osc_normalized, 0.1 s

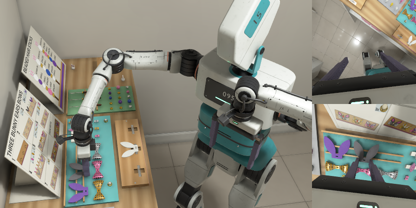R 522 -385 28, 0 0 -100, -66 -75 0, 39. L 347 136 358, 0 0 -100, 0 -100 0, 128. Base. Camera 1140 437 1235, -60 -47 -65, -64 77 4

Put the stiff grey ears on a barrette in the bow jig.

[-0.002, 0.002, 0.033, 0.000, 0.000, 0.000, 0.55, 0.000, 0.000, 0.000, 0.000, 0.000, 0.000, -1.00, 0.000, 0.000, 0.000]
